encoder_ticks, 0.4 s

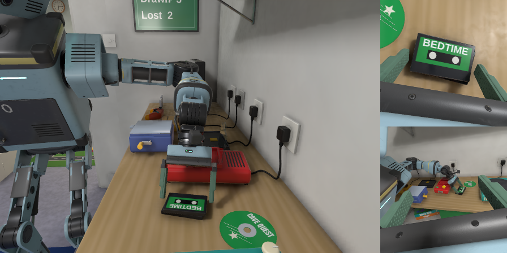R joints 90 29 -15 112 -63 72 -25, 442 -91 424, -9 99 -7, 99 10 8, 110. L joints -22 84 39 107 -93 44 -10, 480 502 31, 52 -20 -83, -36 -93 0, 110. Torso joints 336. Camera 912 408 366, -92 22 -33, 23 97 0
3072,2378,1875,3318,1336,2873,1759,110,1793,3002,2495,3270,996,2544,1933,110,336

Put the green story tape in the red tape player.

3072,2378,1875,3318,1336,2873,1759,110,1794,3002,2495,3270,995,2544,1933,96,336
